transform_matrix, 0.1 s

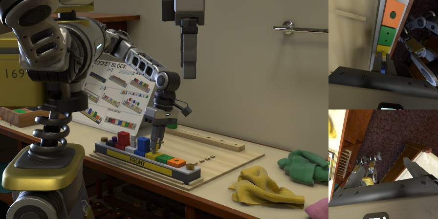R 313 -345 1229, 0 0 -100, 0 -100 0, 110. L 242 298 872, -19 -8 -98, -66 -73 19, 10. Base. Camera 273 -1180 1361, 0 97 -24, 100 0 0
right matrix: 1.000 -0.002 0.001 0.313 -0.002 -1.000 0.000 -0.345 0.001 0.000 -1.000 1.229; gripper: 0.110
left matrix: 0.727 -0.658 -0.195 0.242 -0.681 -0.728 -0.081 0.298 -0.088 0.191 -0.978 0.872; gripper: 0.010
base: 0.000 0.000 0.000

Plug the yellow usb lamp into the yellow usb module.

right matrix: 1.000 -0.002 0.000 0.313 -0.002 -1.000 0.000 -0.345 0.000 0.000 -1.000 1.229
left matrix: 0.728 -0.658 -0.194 0.245 -0.680 -0.729 -0.080 0.299 -0.088 0.190 -0.978 0.870; gripper: 0.000
